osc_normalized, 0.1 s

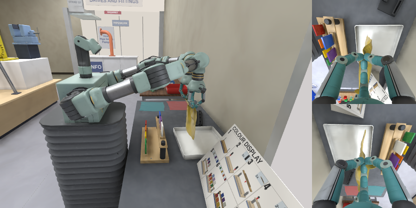R 613 -84 300, 0 0 -100, -89 46 0, 2, tips 0 -8 145, 7 5 144, -10 5 143. L 613 77 297, 0 0 -100, 86 51 0, 2, tips 0 8 144, 7 -4 143, -10 -6 143. Base. Camera 334 -842 617, 8 93 -37, 100 -8 1

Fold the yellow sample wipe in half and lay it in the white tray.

[-0.007, -0.002, -0.032, 0.000, 0.000, -0.014, 0.95, 0.000, 0.000, 0.000, 0.000, 0.000, 0.000, 0.000, 0.000, 0.000, -0.012, -0.008, -0.012, -0.001, -0.012, 0.014, 0.99, 0.000, 0.000, 0.000, 0.000, 0.000, 0.000, 0.000, 0.000, 0.000, 0.000, 0.000, 0.000]
